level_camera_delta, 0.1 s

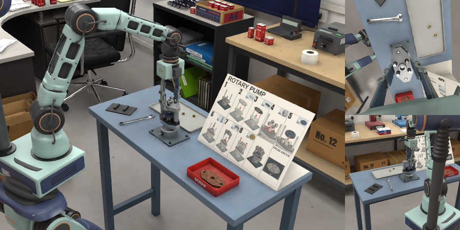R 3 821 1564, 0 100 0, 78 0 63, 53. Base. Camera 981, 1 49 87, 100 -2 0

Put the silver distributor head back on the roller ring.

R499510500500500500488 B500500500
